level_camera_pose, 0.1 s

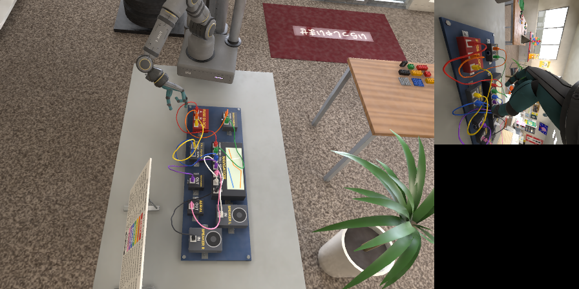R -58 979 769, 18 77 -62, 96 0 28, 33, tips 13 8 104, 13 71 105, 6 36 62. Base. Camera 1184, 9 85 52, 99 -11 0
R486745442518577438596500528033t500500500i500500500m500500500 B500500500

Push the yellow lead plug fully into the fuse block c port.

done
